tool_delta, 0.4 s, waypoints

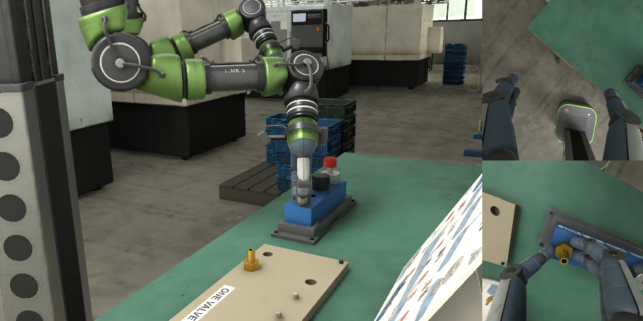R 109 318 903, 0 100 0, 7 0 100, 23, tips 0 -20 145, 12 20 147, -12 21 146. L 122 178 1344, 37 93 7, 9 4 -100, 126, tips 0 75 145, 12 -74 147, -12 -74 147. Base. Camera 397, -1 26 97, 100 3 0

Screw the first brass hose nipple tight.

R498501500501500389506t500497500i500503500m500502500 L500500500500500500500 B500500500
